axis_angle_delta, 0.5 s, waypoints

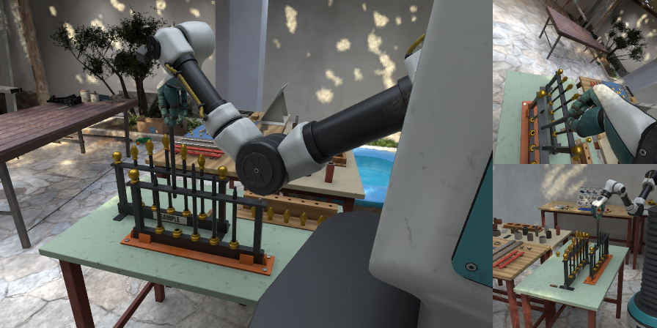R 625 -241 406, 4 -3 -100, 95 -30 5, 2, tips 15 37 124, 21 56 125, 4 51 125, -12 49 121, -27 50 109. Base. Camera 57 250 585, 51 -77 -38, -82 -57 4

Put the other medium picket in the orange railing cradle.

position: 0.1 0.0 -7.6; rotation: -0.22 0.83 -0.51 0.7; gripper: 0.0; thumb: 0.0 1.0 -0.3; index: -0.1 -1.0 -0.4; middle: 0.0 -0.2 -0.1; ring: 0.0 0.1 0.0; little: -0.1 0.1 0.0
base: 0.0 0.0 0.0
